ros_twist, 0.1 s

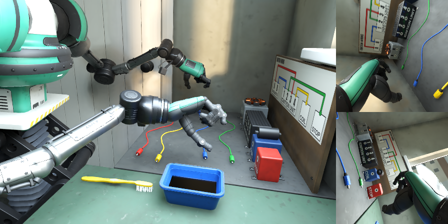R 520 -148 112, 73 -35 -59, 68 49 55, 43, tips 15 4 124, 16 80 113, 6 44 74, -10 40 66, -21 39 60. L 559 300 132, 31 49 -81, -87 49 -4, 43, tips 15 -4 124, 16 -80 113, 6 -43 74, -10 -40 67, -21 -39 59. Base. Camera 362 -631 329, 7 95 -32, 100 -7 1

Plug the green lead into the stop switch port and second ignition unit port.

right_twist: {linear: {x: 0.044, y: 0.040, z: -0.038}, angular: {x: 0.04, y: 0.48, z: -0.48}}
right_gripper: {position: 0.031}
right_thumb: {thumb_x: 0.000, thumb_y: 0.060, thumb_z: -0.076}
right_index: {index_x: 0.006, index_y: -0.035, index_z: 0.002}
right_middle: {middle_x: 0.000, middle_y: 0.000, middle_z: 0.000}
right_ring: {ring_x: 0.000, ring_y: 0.000, ring_z: 0.000}
right_little: {little_x: 0.000, little_y: 0.000, little_z: 0.000}
left_twist: {linear: {x: 0.123, y: -0.001, z: -0.060}, angular: {x: 0.02, y: 0.03, z: 0.21}}
left_gripper: {position: 0.031}
left_thumb: {thumb_x: 0.000, thumb_y: -0.060, thumb_z: -0.076}
left_index: {index_x: 0.006, index_y: 0.035, index_z: 0.002}
left_middle: {middle_x: 0.000, middle_y: 0.000, middle_z: 0.000}
left_ring: {ring_x: 0.000, ring_y: 0.000, ring_z: 0.000}
left_little: {little_x: 0.000, little_y: 0.000, little_z: 0.000}
cmd_vel: {linear: {x: 0.000, y: 0.000}, angular: {z: 0.00}}
